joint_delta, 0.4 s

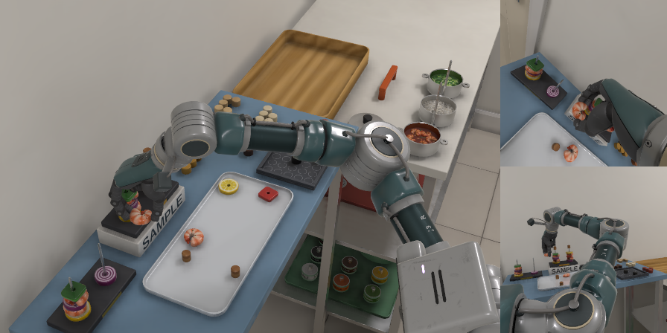R joints 116 33 -94 77 93 -71 26, 651 -83 129, 1 0 -100, 94 34 0, 35, tips 14 21 124, 24 71 126, 6 71 125, -10 43 57, -22 41 52. Torso joints 456. Base. Camera 27 513 957, 42 -64 -65, -83 -55 0

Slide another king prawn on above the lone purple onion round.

R519368482387467467622485t500507499i500498500m500495499r500500500l500500500 B500500500
